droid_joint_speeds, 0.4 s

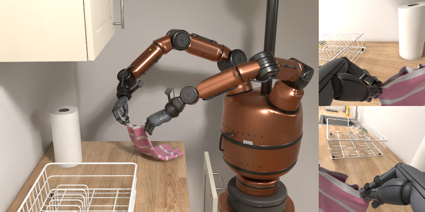R joints 9 54 -18 68 -115 -42 126, 664 -229 1070, 1 61 -79, 100 0 2, 0, tips 12 40 104, 20 40 105, 3 42 106, -11 38 102. L joints 3 67 32 71 100 -16 -101, 664 -102 1073, 2 -60 -80, -100 0 -2, 0, tips 12 -37 105, 18 -46 106, 3 -35 103, -11 -39 102. Torso joints 238. Camera 1668 1024 1694, -65 -68 -33, -72 69 -1

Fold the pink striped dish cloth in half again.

[0.03, 0.06, 0.03, -0.06, 0.04, 0.02, -0.04, 1.00, 0.000, 0.000, 0.000, 0.000, 0.000, 0.000, 0.000, 0.000, 0.000, 0.000, 0.000, 0.000, 0.00, 0.06, 0.00, -0.07, -0.01, 0.02, -0.05, 1.00, 0.000, 0.000, 0.000, 0.000, 0.000, 0.000, 0.000, 0.000, 0.000, 0.000, 0.000, 0.000, 0.000]
